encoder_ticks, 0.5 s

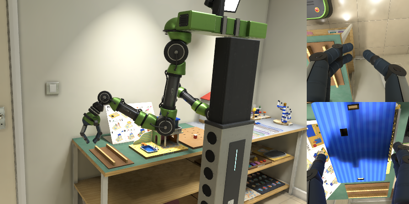R joints -20 6 113 -14 -80 -162, 527 -89 227, 1 0 -100, -100 2 -1, 126, tips 0 -71 147, 12 72 148, -12 72 148. L joints 53 -1 118 -17 -81 -155, 306 570 208, 0 0 -100, 17 99 0, 18, tips 0 18 146, 12 -17 147, -12 -17 147. Torso joints 744. Base. Camera -936 1049 680, 81 -56 -19, -56 -83 5
1823,2116,3333,1891,1133,209,126,0,-71,147,12,72,148,-12,72,148,2648,2032,3395,1849,1129,279,18,0,18,146,12,-17,147,-12,-17,147,744,0,0,2048

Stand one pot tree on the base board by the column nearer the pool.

1944,2048,3424,1879,1095,251,100,0,-58,146,12,56,147,-12,56,147,2649,2032,3396,1850,1129,279,18,0,18,146,12,-17,147,-12,-17,147,744,0,0,2048
